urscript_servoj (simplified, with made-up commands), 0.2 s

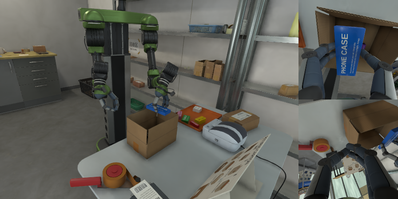R joints 13 4 135 -11 -106 -105, 509 -273 257, 45 38 -81, -20 92 33, 0, tips 0 -4 144, 12 3 146, -12 6 146. L joints -19 29 96 32 -99 136, 588 -13 231, 0 1 -100, 26 -97 -1, 55, tips 0 36 145, 12 -36 147, -12 -36 146. Torso joints 558. Base. Camera 1298 -577 666, -76 52 -39, 55 84 4
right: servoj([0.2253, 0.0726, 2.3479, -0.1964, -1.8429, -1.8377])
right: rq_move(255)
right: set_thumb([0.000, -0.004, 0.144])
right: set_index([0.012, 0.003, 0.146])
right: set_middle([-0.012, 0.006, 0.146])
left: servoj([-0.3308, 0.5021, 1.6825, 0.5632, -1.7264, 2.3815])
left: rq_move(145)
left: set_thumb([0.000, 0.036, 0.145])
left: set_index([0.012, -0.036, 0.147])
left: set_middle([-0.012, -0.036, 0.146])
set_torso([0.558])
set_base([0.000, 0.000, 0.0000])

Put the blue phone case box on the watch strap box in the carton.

right: set_thumb([0.000, -0.003, 0.144])
right: set_index([0.012, 0.002, 0.145])
left: servoj([-0.3634, 0.5282, 1.6259, 0.5875, -1.7112, 2.3420])
left: rq_move(174)
left: set_thumb([0.000, 0.027, 0.143])
left: set_index([0.012, -0.028, 0.146])
left: set_middle([-0.012, -0.029, 0.146])
set_base([0.000, 0.000, 0.0002])
